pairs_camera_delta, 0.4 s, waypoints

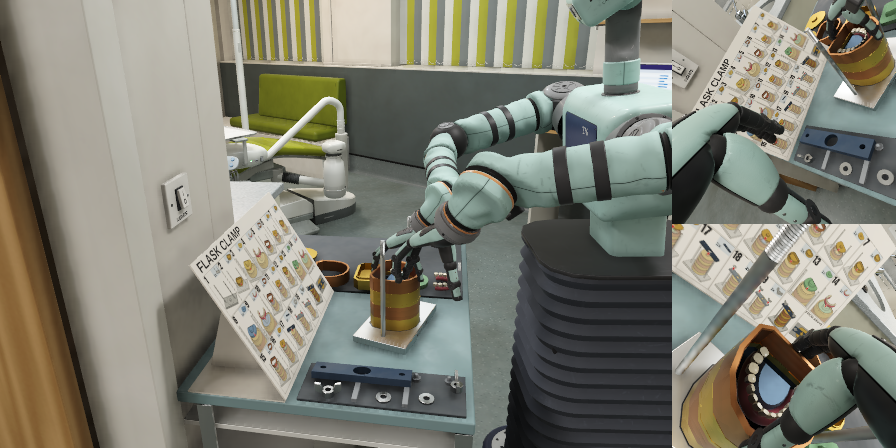R 135 108 1142, 4 94 34, -88 -13 46, 81, tips 11 -9 103, 18 95 100, 4 95 103. L 141 92 813, 4 93 35, 71 23 -67, 81, tips 13 10 103, 18 -89 104, 3 -90 105. Base. Camera 1396, -4 -94 -35

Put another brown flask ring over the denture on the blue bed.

R: position x=-1 y=+1 z=+0 thumb thumb_x=+0 thumb_y=-3 thumb_z=-1 index index_x=+0 index_y=+4 index_z=-2 middle middle_x=+0 middle_y=+3 middle_z=-2 | L: position x=+0 y=+0 z=+0 rotation rx=-0.1 ry=+0.0 rz=+0.1 | base forward=+0 left=+0 turn_left=+0.0
